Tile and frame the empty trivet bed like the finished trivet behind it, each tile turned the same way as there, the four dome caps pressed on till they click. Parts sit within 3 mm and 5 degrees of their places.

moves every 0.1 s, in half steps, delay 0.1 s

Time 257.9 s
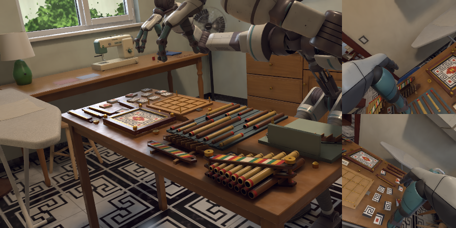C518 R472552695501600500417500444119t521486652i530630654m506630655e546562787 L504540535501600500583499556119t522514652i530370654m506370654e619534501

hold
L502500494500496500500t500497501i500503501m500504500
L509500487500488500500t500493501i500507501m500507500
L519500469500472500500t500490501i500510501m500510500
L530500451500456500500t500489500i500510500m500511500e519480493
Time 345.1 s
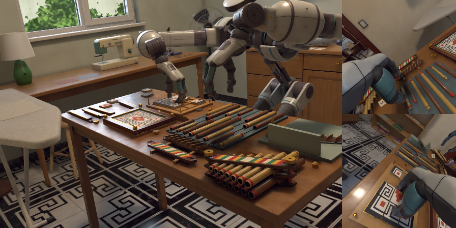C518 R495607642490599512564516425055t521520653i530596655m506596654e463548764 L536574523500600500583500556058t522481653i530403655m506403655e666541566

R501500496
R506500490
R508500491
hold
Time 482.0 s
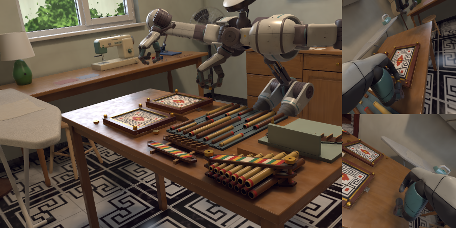C518 R467574694500600500418500443010t524537633i526580635m509554593e478533824 L536599625501600499599499483001t524458633i527428636m508445581e662543565

L499520504
L499510501
hold
hold
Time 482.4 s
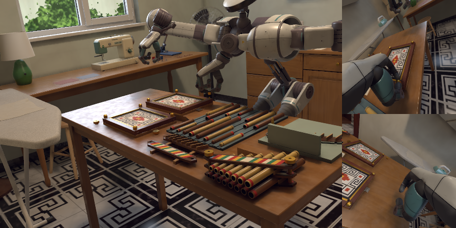C518 R467573694500600500418500443010t524537633i526580635m509554593e478533824 L535604628500600500598500480001t524458633i527428636m508445581e660544565

hold
hold
L499504499
L497508497
L499510499
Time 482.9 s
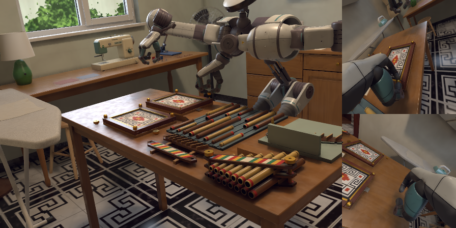C518 R467573694500600500418500443010t524537633i526580635m509554593e478533824 L535605627500600500598500480001t524458633i527428636m508445581e660545565

L500510500
L500508500
L500506500
L500504500
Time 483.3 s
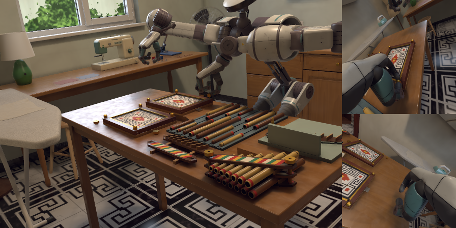C518 R467573694500600500418500443010t524537633i526580635m509554593e478533824 L535607627500600500598500480001t524458633i527428636m508445581e660545565

L500504500
L500506500
L500506500
L500508500
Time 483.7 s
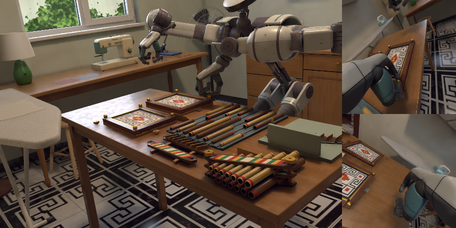C518 R467573694500600500418500443010t524537633i526580635m509554593e478533824 L535608627500600500598500480001t524458633i527428636m508445581e660546565

L500508500
L500506500
hold
hold
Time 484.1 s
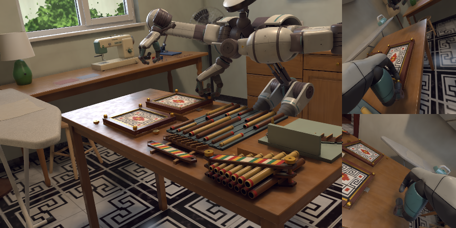C518 R467573694500600500418500443010t524537633i526580635m509554593e478533824 L535609627500600500598500480001t524458633i527428636m508445581e660546565

L500502500t502492497i501508496
L500504500t502486494i502513492m500500501
L500506500t503482492i503517490m500499499
L500508500
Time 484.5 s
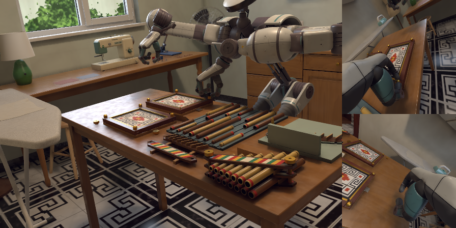C518 R467573694500600500418500443010t524537633i526580635m509554593e478533824 L535609627500600500598500480001t525458633i527428635m508445582e660546565

L500512500m500499498
L500516500m500500498
L500520500
L500526500
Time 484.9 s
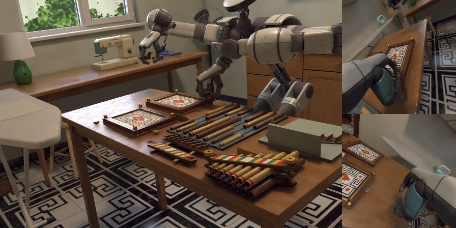C518 R468573694500600500418500443010t524537633i526580635m509554593e478533824 L535609627500600500598500480000t523457632i532429635m508444579e660547565

L500530500
L500532500
hold
hold
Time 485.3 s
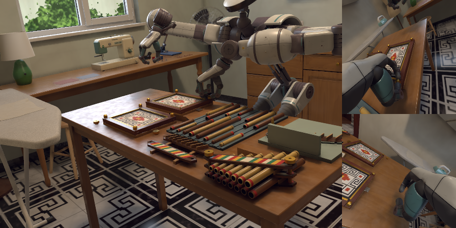C518 R468573694500600500418500443010t524537633i526580635m509554593e478533824 L534610627499600500598501480001t523458632i532429633m508445579e660547565

hold
L501514501t502491497i498509497
L501502501t501500500i500501500
L501496501t500501500i501500500
L500492500i501499499e497490500
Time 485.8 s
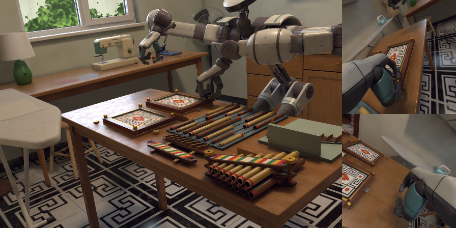C518 R467574694500600500418500443010t524537633i526580635m509554593e478533824 L535610627500600500598500480002t522459632i532429634m508445579e660547565

L500492500t500501499e500490500
L500494500i500498500m500500501
Lt501504500i500495501m500500502
Lt501503501i497493501m500501507
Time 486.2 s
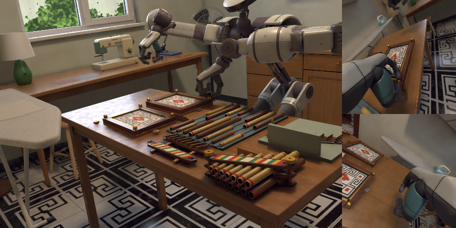C518 R467573694500600500418500443010t524537633i526580635m509554593e478533824 L535609627500600500598500480005t523461632i533427634m508445580e660546565

Lt501502501i495494501m500502509
Lm500501509
L500496500m500500506
L500486500i498499501m500499504
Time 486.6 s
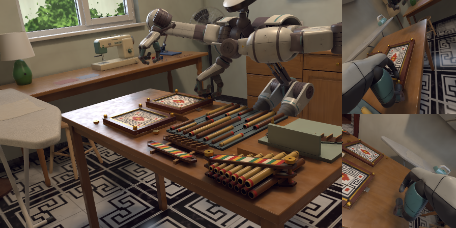C518 R467573694500600500418500443010t524537633i526580635m509554593e478533824 L535609627500600500598500480009t524463633i528421635m508446590e660546565

L501472496500498500500
L505450483500490500500
L509434463500480500500m500500501
L516436431500464500500e552488508
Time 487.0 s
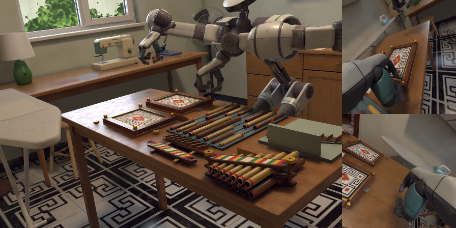C518 R467574694500600500418500443010t524537633i526580635m509554593e478533824 L535601625500600500599500485010t524463633i526420636m508445592e661545565

L522454402500450500500e562494512
L527476385500442500500e560506513
L528492381500438500500e553514512
L528500378500436500500e543514512
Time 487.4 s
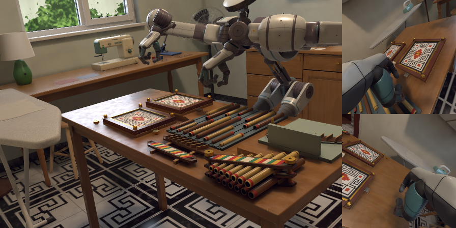C518 R467573694500600500418500443010t524537633i526580635m509554593e478533825 L541592604500600501598500521010t524463633i526420636m508446593e673544568

L528500378499436499500e536512508
L528500378499438499500e523508507
L528502381499438499500e516508503
L527502379497436500500e506502502
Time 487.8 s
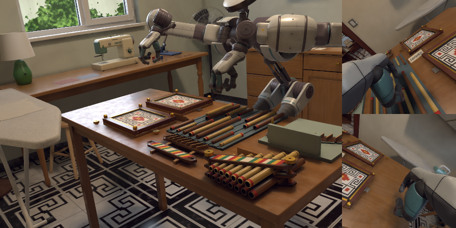C518 R467573694500600500418500443010t524537633i526580635m509554593e478533825 L547592579500600502578499562010t524463633i526420636m508446593e681547570

L527502379496436499500
L528500378497436497500
L528502378499436499500
L527502379499438499500
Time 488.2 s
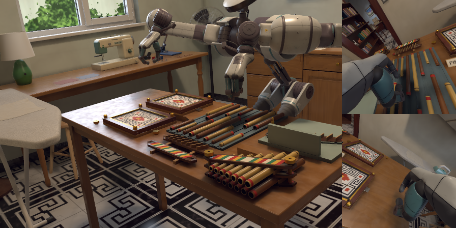C518 R467573694500600500418500443010t524537633i526580635m509554593e478533824 L554592553499600502541499591010t524463633i526420636m508446593e681547570

L527502379497438497500e470490492
L528502378497436497500e463484491
L526500377497436497500e454484489
L527502379497436497500e451488489
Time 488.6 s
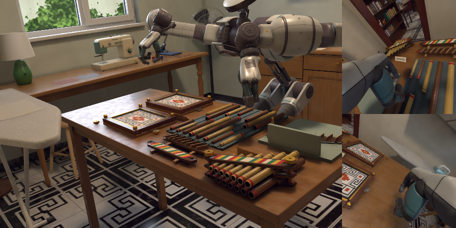C518 R467574694500600500418500443010t524537633i526580635m509554593e478533824 L560592528499600502497498600010t524463633i526420636m508446593e676546568

L527502379496438499500e444490488
L527502379497438497500e436488488
L525502378499436499500e429486490
L525508378499436499500e416490490
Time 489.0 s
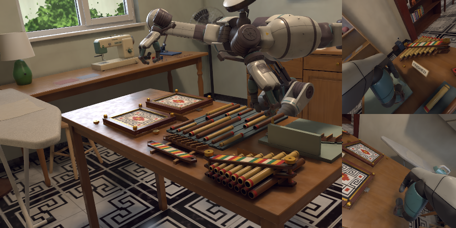C518 R467573694500600500418500443010t524537633i526580635m509554593e478533824 L567592502499600501452498588010t524463633i526420636m508446593e665543566

L527518382497440497500e410496493
L522534399497448497500
L516544421497460497500
L509544454496476499500
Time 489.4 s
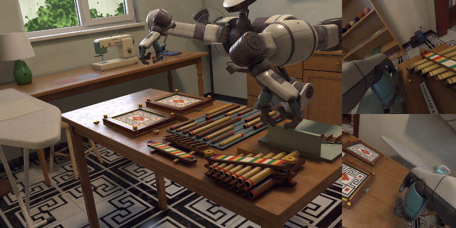C518 R467574694500600500418500443010t524537633i526580635m509554593e478533824 L573597480499600502421498561010t524463633i526420636m508446593e647542564

L503536481496490499500
L501520496
hold
hold
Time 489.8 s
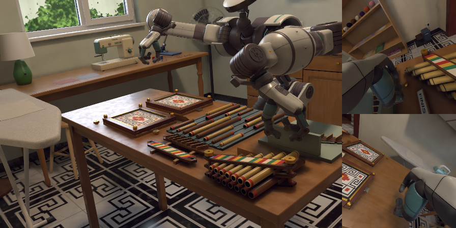C518 R467573694500600500418500443010t524537633i526580635m509554593e478533824 L574603476500600500417500555010t524463633i526420636m508446593e641545563

hold
L501508493
L503514487
L505520486
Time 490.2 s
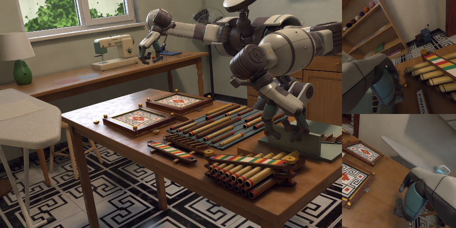C518 R467573694500600500418500443010t524537633i526580635m509554593e478533824 L574604475500600500417500556010t524463633i526420636m508446593e640545563

L505524488
L502536494e496506499
L501544499
L500544500
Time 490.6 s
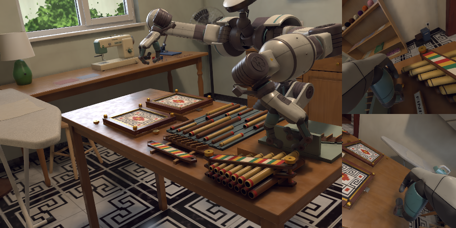C518 R467573694500600500418500443010t524537633i526580635m509554593e478533824 L575610473500600500417500555010t524463633i526420636m508446593e639547563

L500538500
L500528500
L500516500
L500508500
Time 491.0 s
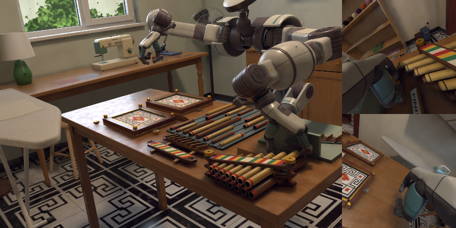C518 R467574694500600500418500443010t524537633i526580635m509554593e478533824 L575617473500600500417500556010t524463633i526420636m508446593e639550563

hold
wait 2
L500498500t500497501i500504500
L500496500t500496501i500505500
Li500506499
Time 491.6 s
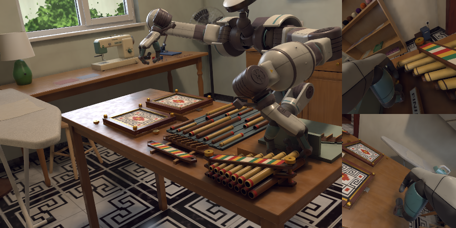C518 R467573694500600500418500443010t524537633i526580635m509554593e478533824 L575618473500600500417500556008t524462633i526422636m508446593e639550563

Lt501497500i501506500
Lt501497500i501505500
Lt500501499i500500499
Lt500499498i500501498m500500498
